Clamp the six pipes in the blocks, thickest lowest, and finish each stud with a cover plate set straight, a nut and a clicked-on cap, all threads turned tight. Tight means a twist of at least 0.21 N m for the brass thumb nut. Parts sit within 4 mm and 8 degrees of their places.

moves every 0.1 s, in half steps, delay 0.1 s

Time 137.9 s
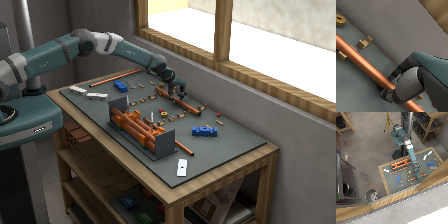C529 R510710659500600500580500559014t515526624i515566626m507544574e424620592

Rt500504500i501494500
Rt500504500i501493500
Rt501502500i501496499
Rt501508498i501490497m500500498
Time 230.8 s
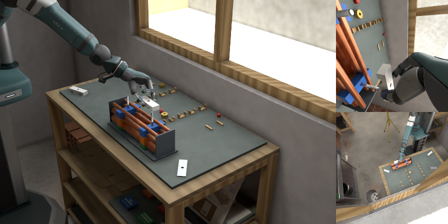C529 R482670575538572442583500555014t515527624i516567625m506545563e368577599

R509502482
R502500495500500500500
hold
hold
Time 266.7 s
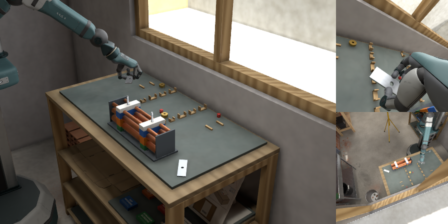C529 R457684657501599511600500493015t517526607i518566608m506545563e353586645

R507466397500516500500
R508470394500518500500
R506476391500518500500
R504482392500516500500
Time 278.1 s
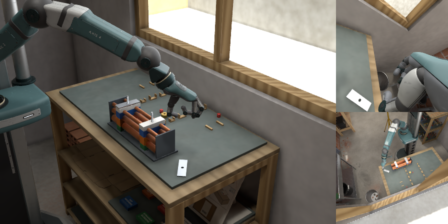C529 R513667539499600497599500487027t516518607i517576607m506544574e402582555

hold
hold
hold
hold
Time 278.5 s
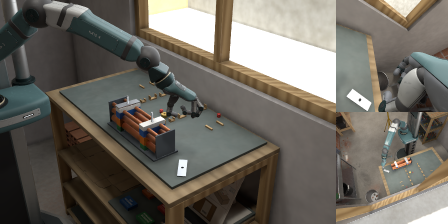C529 R512667539499600496599500487027t516518607i517576607m506544574e402582556

hold
R499528498t500501500i500499500
R498558496t500504499i500497499m500500499
R499588494t500501500i500499500m499500500
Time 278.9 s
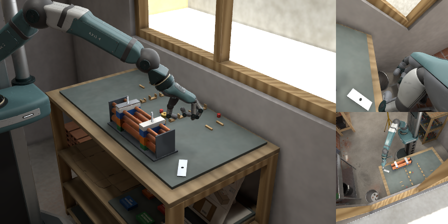C529 R512670539499600496599500487026t516518607i517575607m506544574e403583555

R499602494500502500500m500500501
R497610495m500500501
R497608495
R497592495
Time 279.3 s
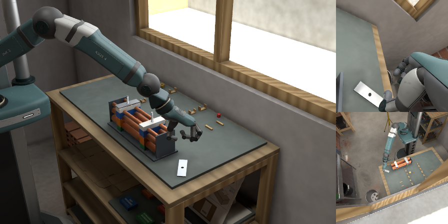C529 R512692538499600497599500486025t516519607i516574607m506544575e409591554

R497566495
R498532496
R499510498
R500500500
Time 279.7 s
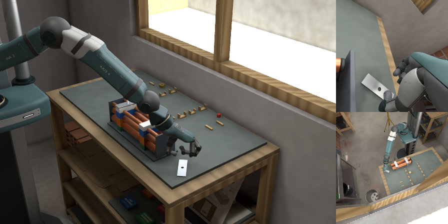C529 R512704537499600496599500486025t516519607i516574607m506544575e413598553

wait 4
R501500502
hold
hold
hold
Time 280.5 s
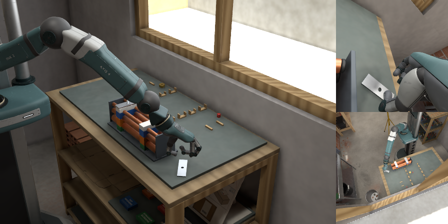C529 R512704537499600496599500486025t516519607i516574607m506544575e413598553

R499516498
R499532498
R500546500
R500550500
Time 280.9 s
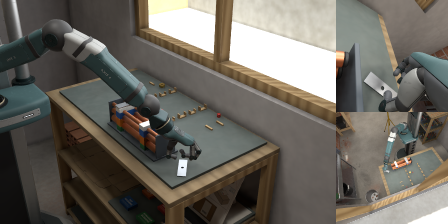C529 R512708537499600496599500486025t516519607i516574607m506544575e414600552

R498546501
R500532500
R500516500
hold
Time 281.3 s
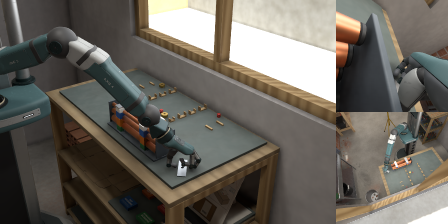C529 R512716537499600496599500486025t516519607i517574607m506544575e417606552

hold
Rt501504500i500495501
hold
Rt501504500
R497504499i501495500
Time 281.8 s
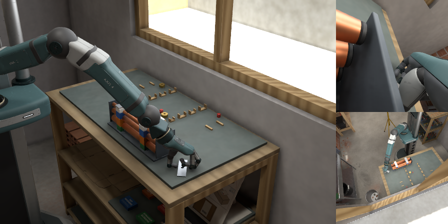C529 R512716537500600496599500486021t516522607i517572608m506544575e417606552

Rt501503500i501495500
Rt500503500i500495500
Rt500503500i500495500
Rt499497499i500495500
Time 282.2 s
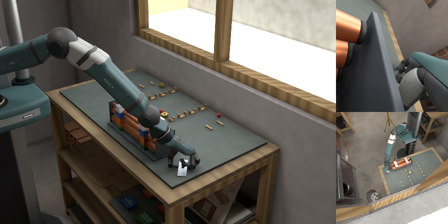C529 R512716537500600496599500486015t517525607i517567608m506544575e417606552

Rt500500499i500498499m500500499
Rt500502499i500497499m500500497
Rt501505499
Rm500500497
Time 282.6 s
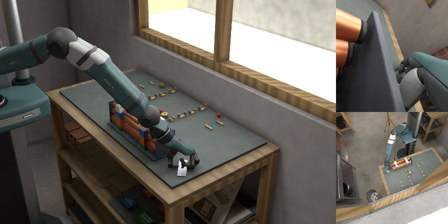C529 R512716537500600496599500486015t517525606i517566607m506544573e417606552

R500500500i500496499m500500497
R500494500t500504499i501495499m500500497
R500486500i501494498m500500497
R500480500t500506498i501493497m500500497
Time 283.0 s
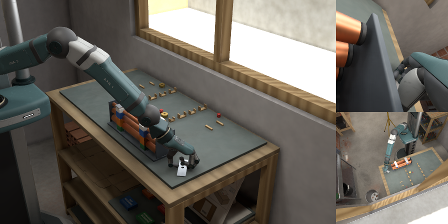C529 R512716537499600496599500486014t518526607i517566608m506544569e417606552

R501464497i501492497m500500497
R502438495t500508497m500500497
R503416494500502500500i502491497
R505404493t500509496i502491496m500501498
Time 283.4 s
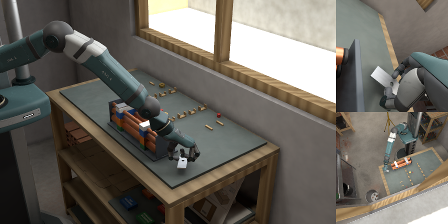C529 R512706536500600496599500486014t518526607i517566608m506544565e415601552

R509400491
R508398489
R506398490501502502500
R506398490
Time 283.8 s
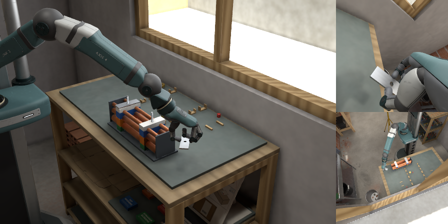C529 R514685534500600496599500485014t518526607i518566608m506545564e409592553

R507410492m500500499
R506430495
R504458495500500500500
R501482497
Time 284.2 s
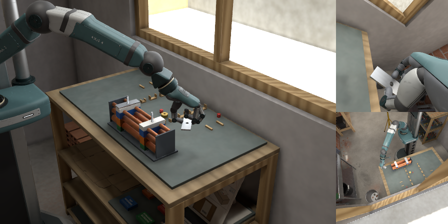C529 R515668533499600497599500484014t518526607i518566608m506545563e405586553

hold
hold
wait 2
B497500500
B487500499
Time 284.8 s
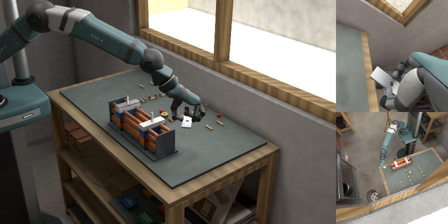C529 R515667533499600497599500484014t518526607i518566608m506545563e405586553

B472500497
B458500495
B447500493
B441501492
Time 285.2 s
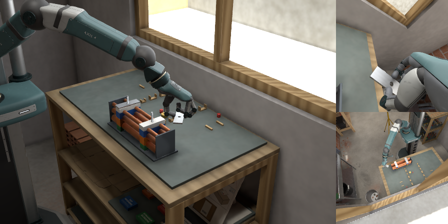C529 R507667542499600497599500483014t518526607i518566608m506545563e398586561

B438501491
B440501494
B446500496
B455500496
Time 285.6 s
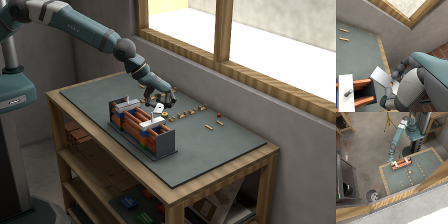C529 R491667559499600496598500481014t518526607i518566608m506545563e383586580

B467500496
B482500497
hold
hold
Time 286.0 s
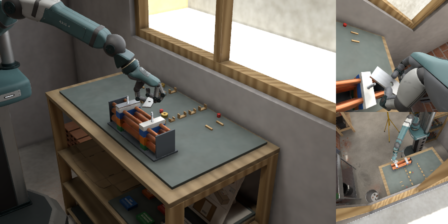C529 R483667567499600496598500480014t518526607i518566608m506545563e374586591

hold
hold
hold
hold
